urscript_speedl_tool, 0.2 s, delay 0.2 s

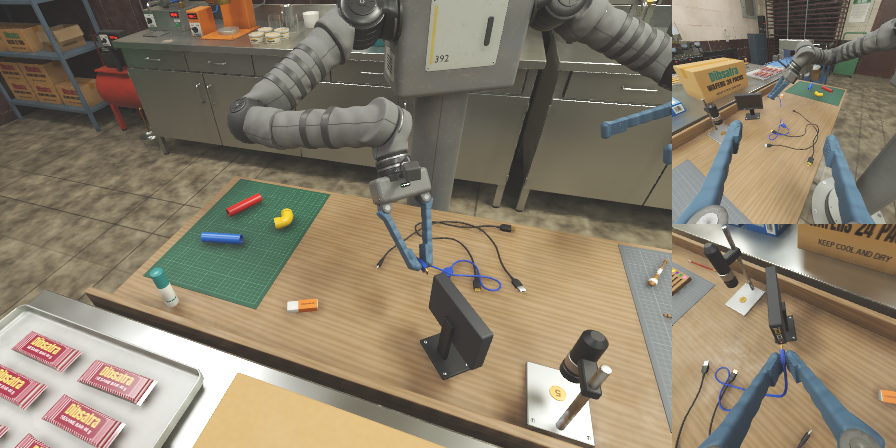R 122 484 463, 22 78 -59, -94 0 -35, 6. L 521 340 603, -93 33 -18, -13 15 98, 124. Camera 608, -4 64 77, 100 6 0

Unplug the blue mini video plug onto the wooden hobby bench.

speedl(in_tool([-0.106, 0.050, 0.126, 0.01, -0.42, 0.00]), a=5) # right
rq_move(255) # right
speedl(in_tool([0.000, 0.000, 0.000, 0.00, 0.00, 0.00]), a=5) # left
rq_move(0) # left
